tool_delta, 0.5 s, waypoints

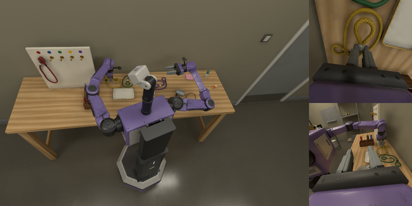R 214 977 1010, -97 6 -25, -25 0 97, 42. L -267 1219 1087, -1 100 4, 14 4 -99, 15. Base. Camera 1283, 9 82 57, 99 -11 0

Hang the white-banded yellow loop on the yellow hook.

R500500500 L482502275538498478485 B500500500
